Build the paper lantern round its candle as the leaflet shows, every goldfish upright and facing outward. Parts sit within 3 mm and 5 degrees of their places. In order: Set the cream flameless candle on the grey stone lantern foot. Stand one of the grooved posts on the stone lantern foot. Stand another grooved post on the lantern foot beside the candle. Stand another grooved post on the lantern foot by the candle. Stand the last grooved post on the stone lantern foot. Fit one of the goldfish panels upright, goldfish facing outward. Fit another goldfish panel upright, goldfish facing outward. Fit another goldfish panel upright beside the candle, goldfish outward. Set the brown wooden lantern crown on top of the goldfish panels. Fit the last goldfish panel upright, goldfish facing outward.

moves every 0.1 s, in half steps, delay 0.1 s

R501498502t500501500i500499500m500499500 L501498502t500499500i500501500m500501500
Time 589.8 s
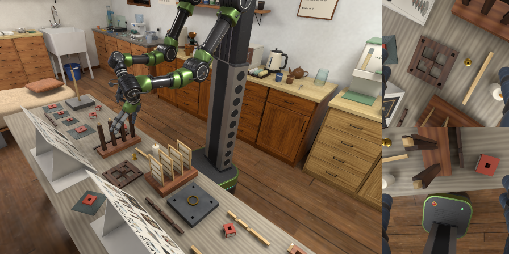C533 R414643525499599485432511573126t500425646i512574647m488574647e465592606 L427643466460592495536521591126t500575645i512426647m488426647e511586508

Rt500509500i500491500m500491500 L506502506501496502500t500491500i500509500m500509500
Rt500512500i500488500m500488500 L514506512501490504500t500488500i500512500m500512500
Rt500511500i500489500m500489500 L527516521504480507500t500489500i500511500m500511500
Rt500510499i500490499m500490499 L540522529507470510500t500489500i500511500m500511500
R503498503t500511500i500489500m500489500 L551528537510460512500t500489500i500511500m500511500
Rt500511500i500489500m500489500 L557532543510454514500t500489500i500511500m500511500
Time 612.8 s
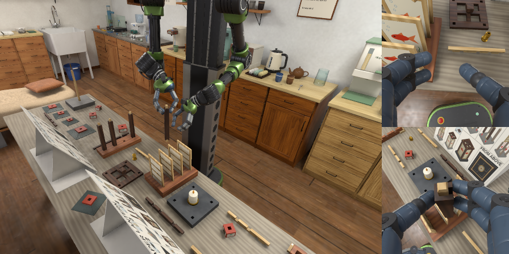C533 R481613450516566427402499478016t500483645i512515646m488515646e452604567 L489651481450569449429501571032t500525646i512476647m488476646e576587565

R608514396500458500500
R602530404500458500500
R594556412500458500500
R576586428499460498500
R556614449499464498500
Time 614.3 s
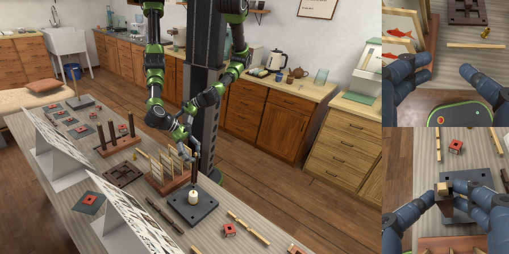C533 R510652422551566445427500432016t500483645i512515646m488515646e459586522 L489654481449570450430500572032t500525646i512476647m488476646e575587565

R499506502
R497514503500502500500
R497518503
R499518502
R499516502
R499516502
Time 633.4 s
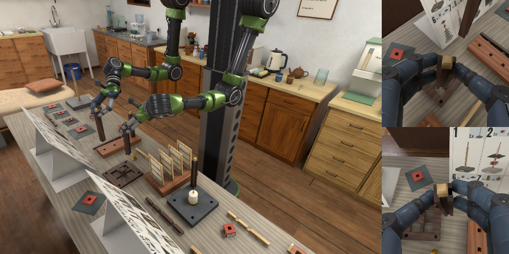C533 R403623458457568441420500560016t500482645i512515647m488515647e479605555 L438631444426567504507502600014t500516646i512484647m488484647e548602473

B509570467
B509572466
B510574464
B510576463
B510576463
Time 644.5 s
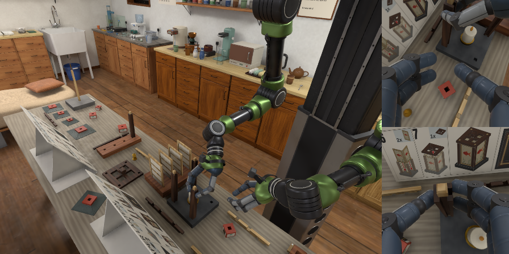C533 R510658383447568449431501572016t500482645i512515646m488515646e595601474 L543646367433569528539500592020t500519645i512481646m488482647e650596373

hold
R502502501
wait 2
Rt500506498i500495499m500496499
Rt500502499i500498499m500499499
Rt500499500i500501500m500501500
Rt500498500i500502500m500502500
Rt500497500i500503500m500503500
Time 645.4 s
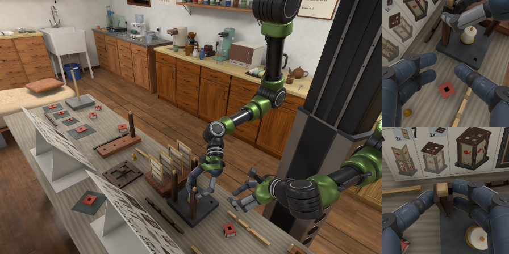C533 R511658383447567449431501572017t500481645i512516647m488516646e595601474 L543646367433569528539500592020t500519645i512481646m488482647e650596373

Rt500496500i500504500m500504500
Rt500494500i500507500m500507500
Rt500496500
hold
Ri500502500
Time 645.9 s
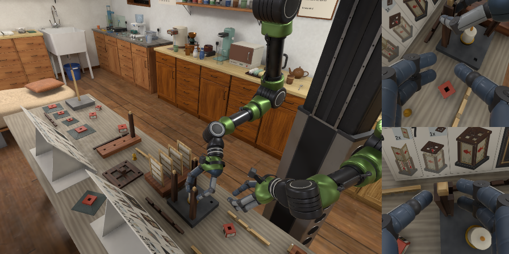C533 R511659383447568449431501572030t500475645i512522647m488522647e595601474 L543646367433569528539500592020t500519645i512481646m488482647e650596373

R501496502m500501500
R506480505
R512460511
R520430519
R523406528500502500500
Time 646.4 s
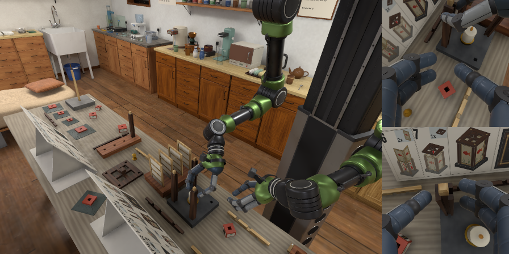C533 R511655383447568449431501572032t500475645i512524647m488524647e596601475 L543646367433569528539500592020t500519645i512481646m488482647e650596373

R509398543500508500500
R485402555500514500500
R445430567501524502500
R414460574501532502500
R391482580501538502500
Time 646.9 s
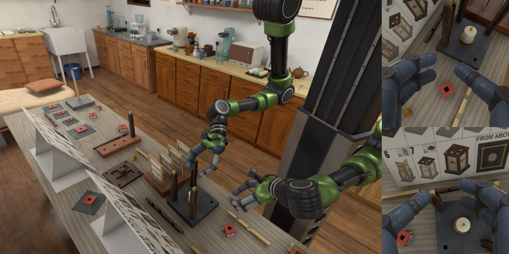C533 R509638393443568453437501577033t500475645i512524647m488524647e603598477 L543646367433569528539500592020t500519645i512481646m488482647e650596373

R381492583500540500500
R377496584500542500500
R377496584501542502500
R380496585501542502500
R380496585501542502500
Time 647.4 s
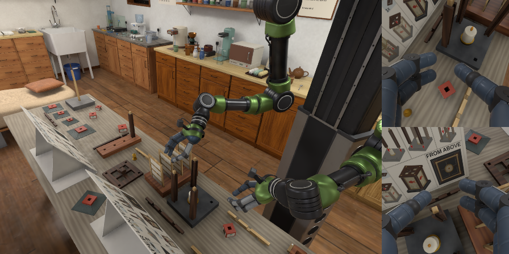C533 R486636409433567469459501591033t500475645i512524647m488524647e600601466 L543646367433569528539500592020t500519645i512481646m488482647e650596373

R380496587501542502500
R381496589502542501500
R387494595502542501500
R393494600502544499500
R401494608500544500500
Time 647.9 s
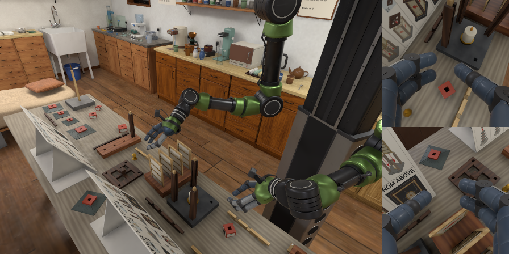C533 R462636427427567489485500599033t500475645i512524647m488524647e587604460 L543646367433569528539500592020t500519645i512481646m488482647e650596373

R407494612501544502500
R416494620501544502500
R423494624501544502500
R431494630501544502500
R440494633502544501500
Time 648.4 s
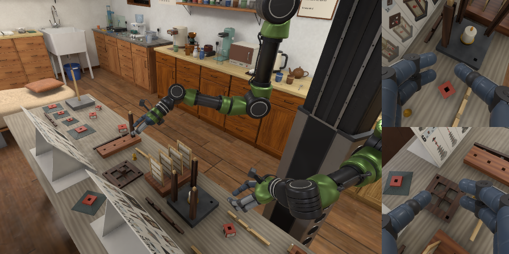C533 R443635452427567512517501598033t500475645i512524647m488524647e573605458 L543646367433569528539500592020t500519645i512481646m488482647e650596373

R448494637502544501500
R455492639502542499500
R462492641500542500500
R464492643500542500500
R467494644501542502500
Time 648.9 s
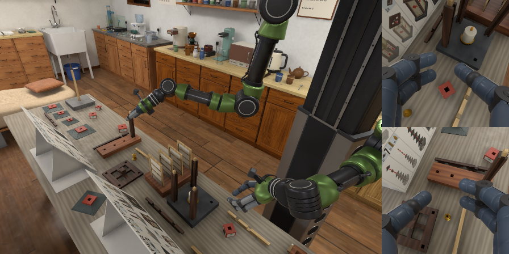C533 R434634477432567531542500591033t500475645i512524647m488524647e565605460 L543646367433569528539500592020t500519645i512481646m488482647e650596373

R469496643502542501500
R469504639502540501500
R472514628502538499500
R479530594502532499500
R488542558500524500500
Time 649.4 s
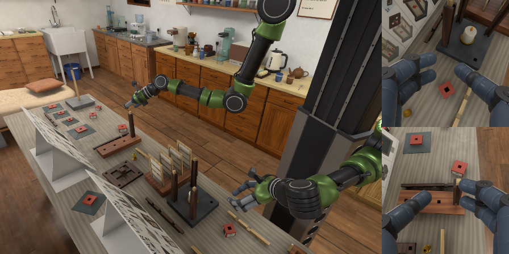C533 R427636506444566549566500575033t500475645i512524647m488524647e552602465 L543646367433569528539500592020t500519645i512481646m488482647e650596373

R497536524
hold
hold
R504500499
hold
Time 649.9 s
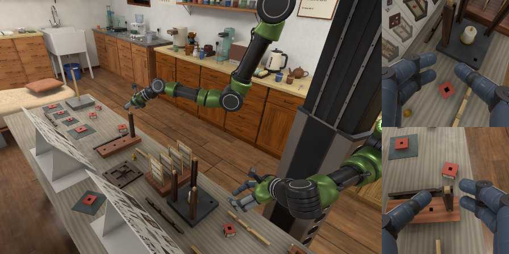C533 R426641509447566552570500571033t500475645i512524647m488524647e551602466 L543646367433569528539500592020t500519645i512481646m488482647e650596373

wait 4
R504496499
hold
hold
hold
R501514502502502501500
R496532507502504501500
R491552513
R486564517500504500500
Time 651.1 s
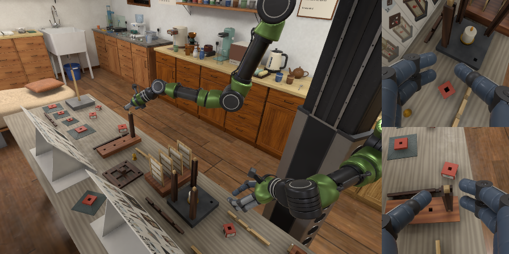C533 R426642510447566553571500571033t500475645i512524647m488524647e550602466 L543646367433569528539500592020t500519645i512481646m488482647e650596373

R486564517
R486556517
R488546516
R490538514
R495524510
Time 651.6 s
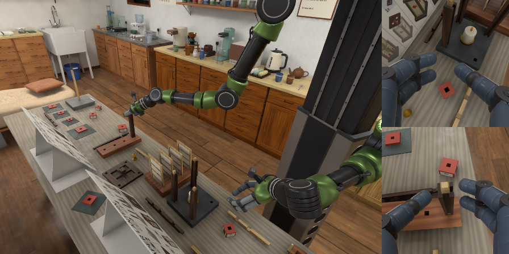C533 R423655513448566554572500569033t500475645i512524647m488524647e544600468 L543646367433569528539500592020t500519645i512481646m488482647e650596373

R499514504
hold
hold
hold
Rt500503500i500495500m500496500
Rt500504500m500495500
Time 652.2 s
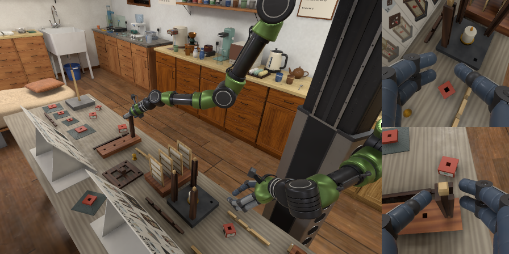C533 R422658514448566554572500569033t500475645i512524647m488524647e543599469 L543646367433569528539500592020t500519645i512481646m488482647e650596373

Rt500504500i500495500m500495500
Rt500504500i500494500m500495500
Rt500504500i500495500m500495500
Rt500504500i500494500m500495500
Rt500504500i500494500m500495500
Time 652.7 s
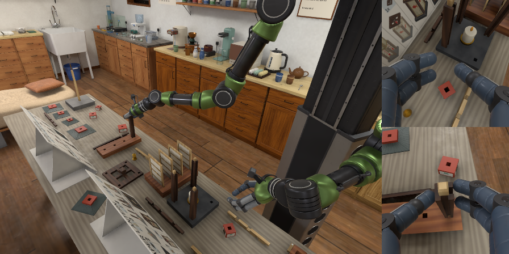C533 R422658514448566554572500569020t500480645i512517647m488518647e543599469 L543646367433569528539500592020t500519645i512481646m488482647e650596373

Rt500499500i500499499m500499500
Rt500503499i500497499m500498499
R502498499t500507497i500495497m500496498
Rt500510497i500493498m500494498
Rm500494498
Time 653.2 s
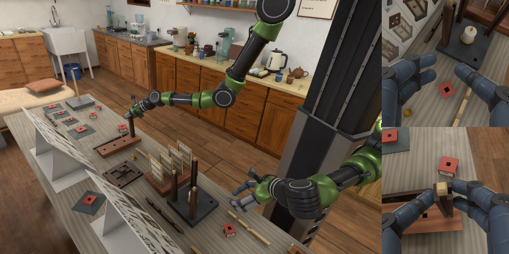C533 R422658514448566554572500569016t500482645i512515647m488515647e543599469 L543646367433569528539500592020t500519645i512481646m488482647e650596373

Ri500493498
Rt500507497
hold
hold
R502480499 L495498518500504500500
R503462497 L486496538500506500500
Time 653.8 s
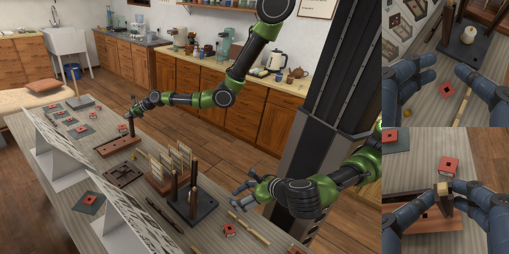C533 R422658514448566554572500569016t500482645i512515647m488515647e543599469 L543646367433569528539500592020t500519645i512481646m488482647e650596373

R510438486500494500500 L471492570501510502500
R519422473500488500500 L460490594501514502500
R535414450500476500500 L451488613503516503500
R549414427500464500500 L446486625503518503500
R558416411500456500500 L446486630503518503500
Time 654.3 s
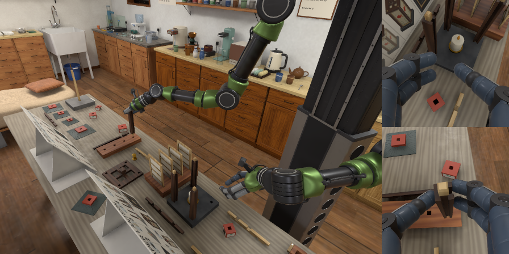C533 R424647511445566551568500573016t500482644i512515647m488515647e548601467 L537645380435569532545501589020t500519645i512481646m488482647e650598363

R562418403501452502500 L444486632503520503500
R562418402501450502500 L442486633503520503500
R562418402500450500500 L443486635503520503500
R562418402500450500500 L443486635502520501500
R562418402500450500500 L443484635502520501500
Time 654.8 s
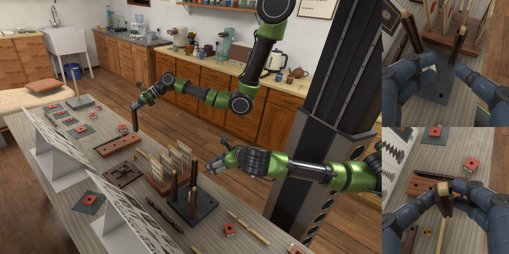C533 R435631493432566533543499590016t500482644i512515647m488515647e562604462 L525643406438567541555500583020t500519645i512481646m488482647e635603352

R562418402500450500500 L442484633503520503500
R562418402498450501500 L442486633503520503500
R562416402498450501500 L445496628503520503500
R562416402498450501500 L448506616502520501500
R561416400500450500500 L464526586502516501500
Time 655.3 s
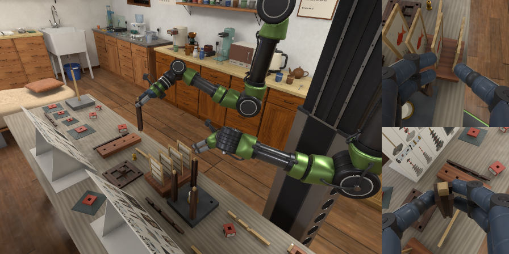C533 R448614471425566507509500600016t500482644i512515647m488515647e569605459 L513641434444566550566500575020t500519645i512481646m488482647e609605358

R561418400500450500500 L478538553
R560420402499452498500 L492534523502506501500
R557424407499454498500 L498520507
R549434420500460500500
R538448438500468500500
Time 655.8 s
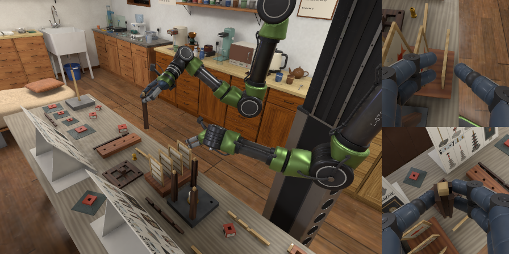C533 R458600454426566486480499598016t500482644i512515647m488515647e569605459 L509646443447565554571500571020t500519645i512481646m488482647e603604362

R524468461500478500500
R513482479
hold
hold
hold
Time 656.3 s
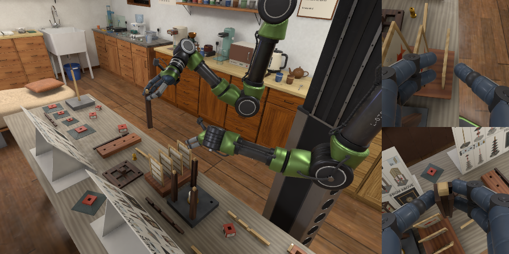C533 R463594446429566475466499594016t500482644i512515647m488515647e566605460 L508646443447565554571499570020t500519645i512481646m488482647e603604362

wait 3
L504498499
hold
hold
L501514504
L496530507
L490550514
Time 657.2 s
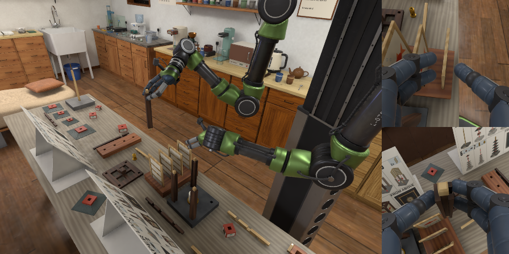C533 R463594446429566475466499594016t500482644i512515647m488515647e566605460 L509647443447565554571499570020t500519645i512481646m488482647e603604362

L484562517500498500500
L485562519
L486556517
L488546516
Rt500506499i500492497m500493498 L491540513
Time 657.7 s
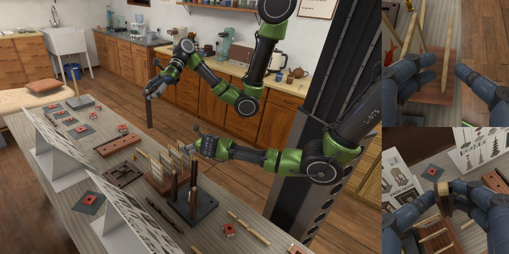C533 R463594446429566475466499594016t500482644i512515647m488515647e566605460 L505659447446565554570499571020t500519645i512481646m488482647e598603365

L494526508
hold
L500504500
hold
Rt500508497i500494497
Lt500496500i500504500m500504500
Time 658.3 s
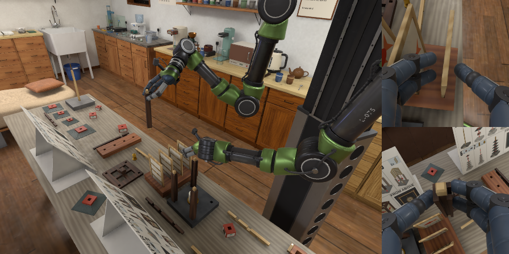C533 R463594446429566475466499594016t500481645i512514647m488514646e566605460 L504663448446565554570499571020t500519645i512481646m488482647e595602367

Lt500495500m500505500
Li500504500m500505500
Lt500495500i500505500m500505500
Lt500495500m500505500
Lt500495500i500505500m500505500
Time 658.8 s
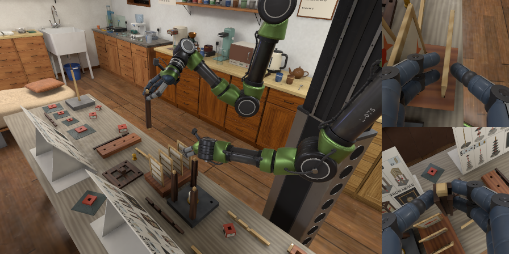C533 R463594446429566475466499594016t500482645i512514646m488514647e566605460 L504663448446565554570499571010t500514645i512486646m488487647e595602367

Lt500495500i500505500m500505500
Lt500501500i500505500m500501500
Lt500499500i500501500m500502500
Lt500492496i500505498m500507497
Lt500484492i500509495m500512494
Lt500480489i500513493m500515492
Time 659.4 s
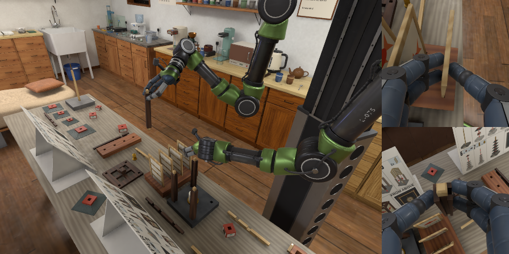C533 R463594446429566475466499594016t500482645i512514646m488514647e566605460 L504663448446565554570499571002t500510645i512491647m488491647e595602367

Li500513494m500515493
Lt500482491
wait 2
L502480499
L501462498
L501444498
L501434496
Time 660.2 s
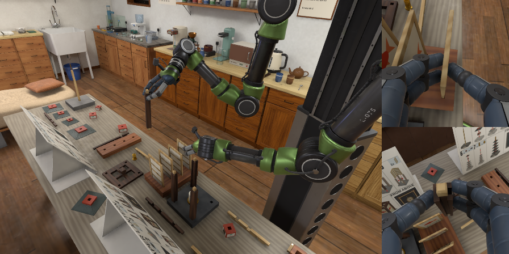C533 R463594446429566475466499594016t500482645i512514646m488514647e566605460 L504660448446565554570499571000t500509644i512491646m488492646e595602366

L501416496
L499398496500498500500
L499376498500494500500
L501362498500490500500
L502354493500486500500
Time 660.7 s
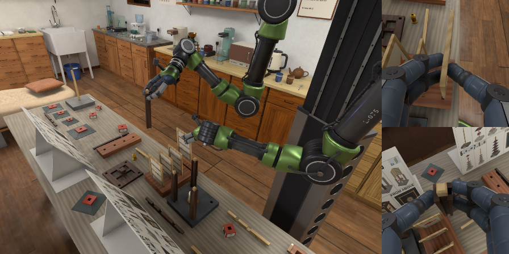C533 R463594446429566475466499594016t500482645i512514646m488514647e566605460 L503639448445565552569499573000t500509644i512491646m488492646e598603365

L499354484500482500500
L493364458500480500500
L488378433501478502500
Ri500494499m500494497 L478400402499474502500
R503498497 L475420384499474502500
